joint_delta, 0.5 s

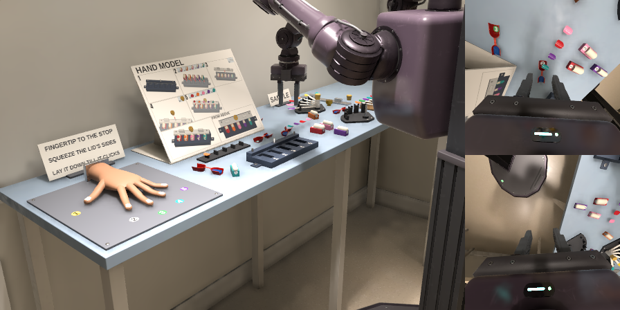R joints 151 36 -117 132 -66 43 -125, 333 -119 203, 0 0 -100, 78 62 0, 43. L joints 120 17 -127 81 -67 33 -69, 562 121 103, 0 0 -100, -65 -76 0, 40. Torso joints 621. Base. Camera -822 876 493, 87 -35 -34, -38 -93 -3

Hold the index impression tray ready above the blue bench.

R501500500499499502499500 L472587497616530409529497 T499
